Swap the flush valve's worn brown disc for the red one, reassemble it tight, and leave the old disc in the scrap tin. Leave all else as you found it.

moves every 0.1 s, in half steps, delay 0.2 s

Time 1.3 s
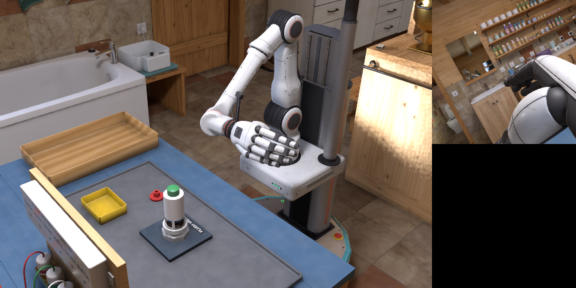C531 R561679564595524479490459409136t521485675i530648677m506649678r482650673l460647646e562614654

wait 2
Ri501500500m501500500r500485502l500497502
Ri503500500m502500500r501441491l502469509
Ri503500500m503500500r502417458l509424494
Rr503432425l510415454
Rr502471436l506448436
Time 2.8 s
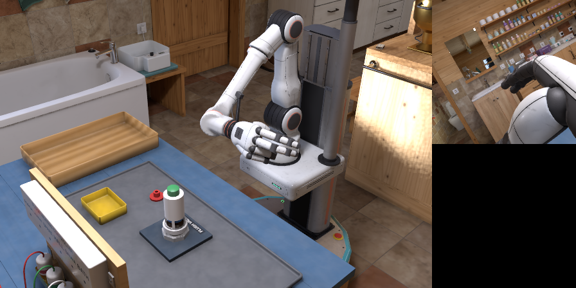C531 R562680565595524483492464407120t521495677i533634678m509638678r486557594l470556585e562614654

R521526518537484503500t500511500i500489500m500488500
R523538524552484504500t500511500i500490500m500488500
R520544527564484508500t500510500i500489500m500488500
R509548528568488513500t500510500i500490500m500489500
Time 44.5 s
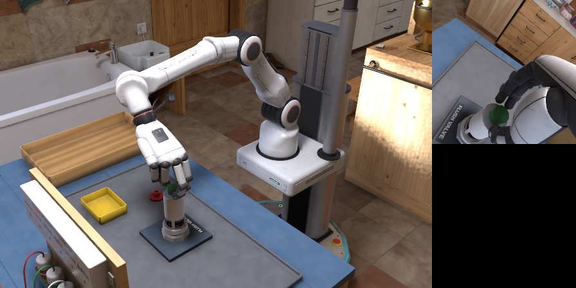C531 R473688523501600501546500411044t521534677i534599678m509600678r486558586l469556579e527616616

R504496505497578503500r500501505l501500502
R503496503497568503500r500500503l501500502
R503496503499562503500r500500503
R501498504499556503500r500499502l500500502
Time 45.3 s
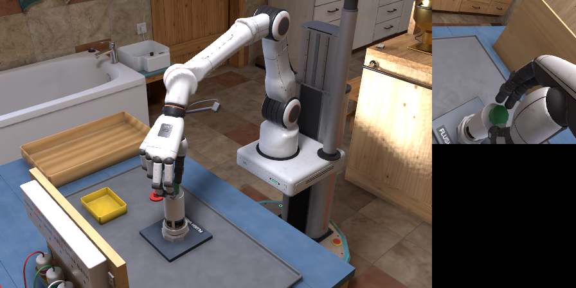C531 R473688523502600499458500409044t521534677i534599678m509599678r486557594l469556584e548604631

R503498501501548504500
R501496502501548504500
R501498502501550502500
R501500502503552501500
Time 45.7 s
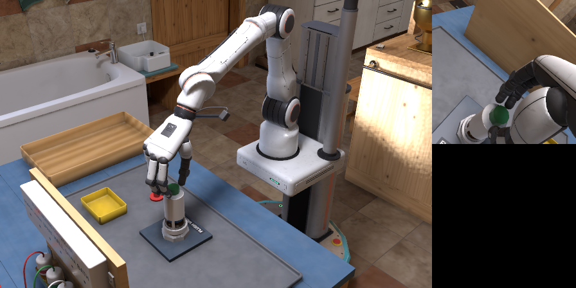C531 R474688523501600499425500434044t521534677i534599678m509599678r486557594l469556584e552604633

R501500502503554501500
R500498500503558501500
R500496500503572501500
R498498501503586501500
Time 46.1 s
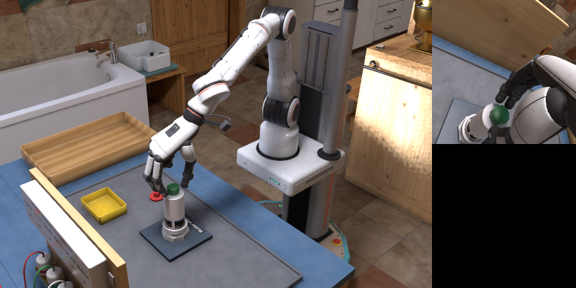C531 R474688523501600498407501464044t521534677i534599678m509599678r486557594l469556584e552604629

R498500501503590501500
R498500501503590501500
R501500502504586501500
R501500502504582499500
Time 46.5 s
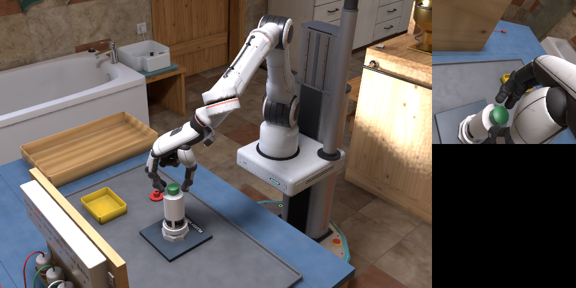C531 R473688522500600497404501529044t521534677i534599678m509599678r486557594l469556584e548610613

R499502503504578499500
R499500503504572499500
R499502503502564499500
R499500504501556497500
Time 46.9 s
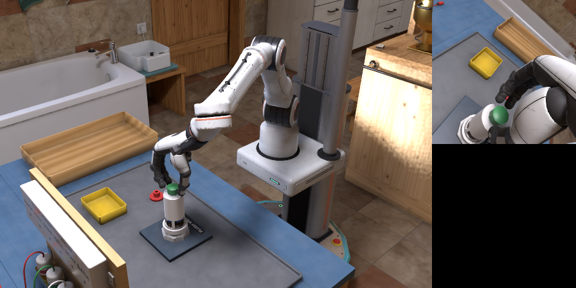C531 R474688522500600499436501577044t521534677i534599678m509599678r486557594l469556584e540622596

R499500504501550497500
R501502502501542497500
R501504504500532500500
R499504504500518500500
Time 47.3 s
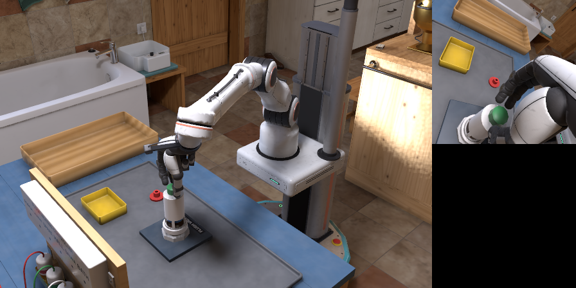C531 R474688522500600499468501595044t521534677i534599678m509599678r486557594l469556584e533634586

hold
hold
hold
R501498502500498500500t500504500i500496500m500495500
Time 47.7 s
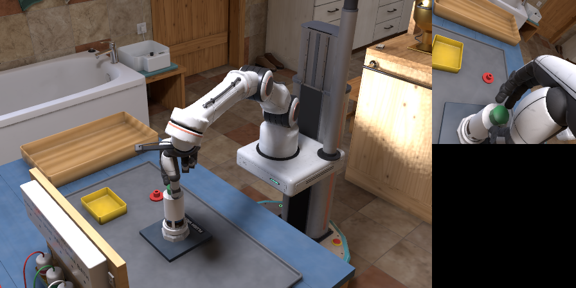C531 R473689522500600499475501597044t521534677i534599678m509599678r486557594l469556584e532637584

R501496502500494500500t500510500i500491500m500490500
R501496502500492500500t500512500i500488500m500487499
R501496504500490500500t500502500i499499500m500498499
R501498504500482500500t501506498i499499499m499497498r500500498l501500498
R501498502500470500500t501513496i499496498m499494497r500500496l501501496
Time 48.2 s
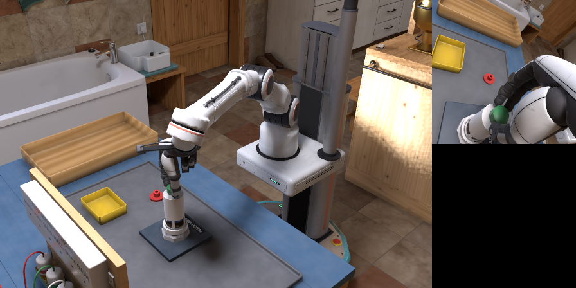C531 R473688522500600499470501595029t521540677i534591678m509591679r486557594l469556584e533635585

R499496503500456500500t501517495i499493498m500493497r500500496
R499496504498448501500t500515496r500500496l501501496
R499496504498438501500t500516495i499493498m500492497r500500496l501501497
R501496504498428501500r500501496l500501497
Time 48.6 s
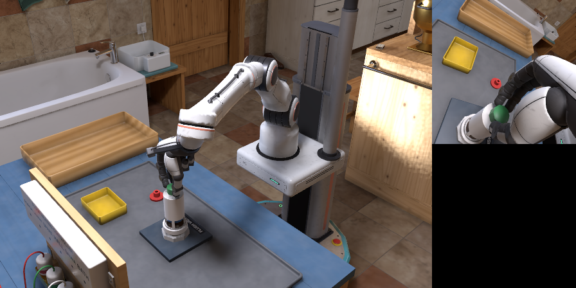C531 R474689522501600500443501582028t522542676i533591678m509591677r486557589l470557580e538626592

R501494504499424503500t499516496r500501496l500501497
R501494504499420503500
R501494504498414501500r500501496l500501497
R499494504496414501500
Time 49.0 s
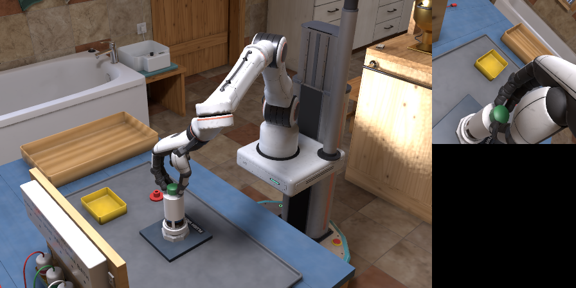C531 R474689522501600500412501547027t522542676i533591677m509591677r486558585l470558576e546613608

R499494504496408501500r499501497l500501497
R500496506496406501500
R500496506496418501500r499502498
R499494504496436501500
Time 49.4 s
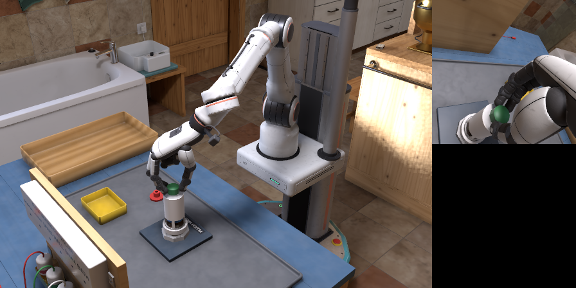C531 R474689523501600501402501482027t521542676i533590677m509591678r486559581l469559573e551605626

R499496504498446501500
R499496504498448501500
R497496505498448501500
R497496505497450499500
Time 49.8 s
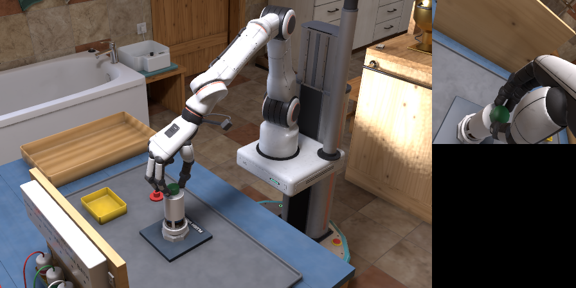C531 R474689523501600501421501439027t521542676i534591677m509591678r486560580l469560572e552604632

R497496505497452499500
R497496503498454501500
R499496503498452501500
R497496503497448499500
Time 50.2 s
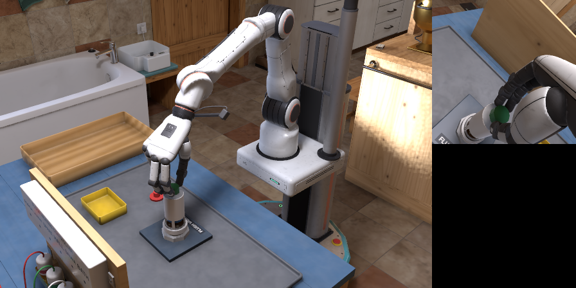C531 R474688523500600500449500414027t521542676i534591677m509591678r485560580l469560572e550604632

R497496503497446499500
R497496503497444499500
R499496503499442498500
R497498503501432497500
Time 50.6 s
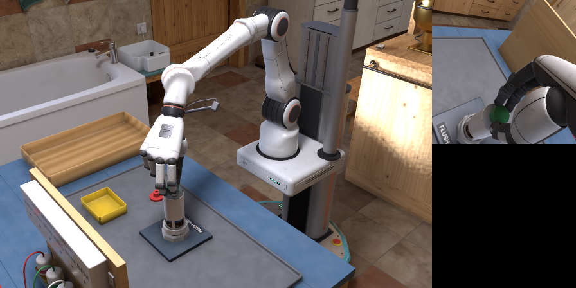C531 R473688523499600499490499401027t521542676i534591677m509591678r485560580l469560572e544606629

R499498503501426497500
R499498503499422498500
R499498503499420498500
R499498503501420497500
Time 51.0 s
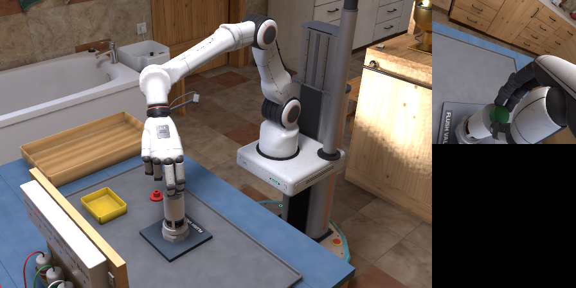C531 R473688523499600499536500407027t521542676i534591677m509591678r485560580l469560572e531613620

R499498503503422497500
R499498503503428497500
R500498500503436497500
R500500500504450499500
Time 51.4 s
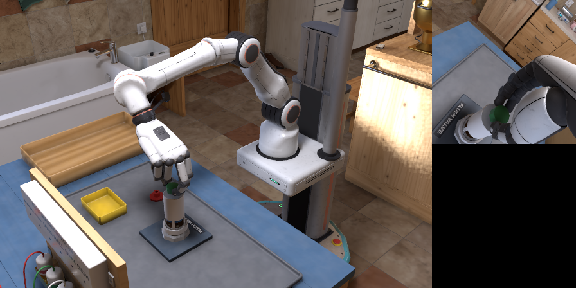C531 R473687523499600498582500442027t521542676i534591677m509591678r485560580l469560572e518626607

R501500502504466499500
R501498504504482499500
hold
hold
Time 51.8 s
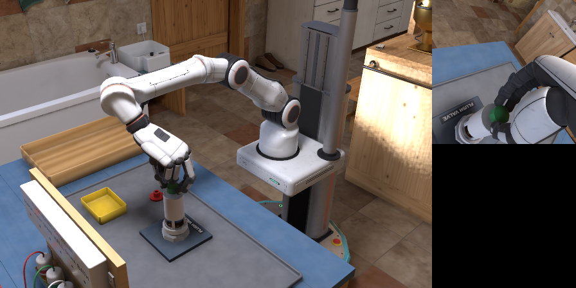C531 R473687522500600498596500472027t521542676i534591677m509591678r485560580l469560572e513636599

hold
hold
hold
hold
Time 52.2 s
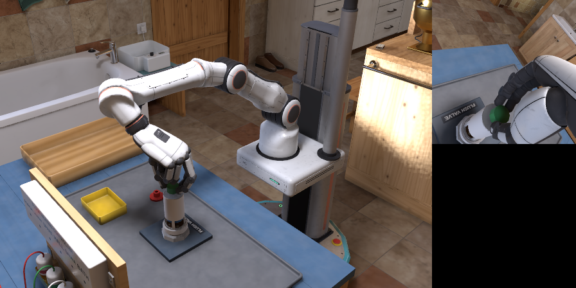C531 R473687523500600500596500473027t521542676i534591677m509591678r485560580l469560572e512637599

R503500501
hold
R501498504
hold
R501492502
R501474502500504500500
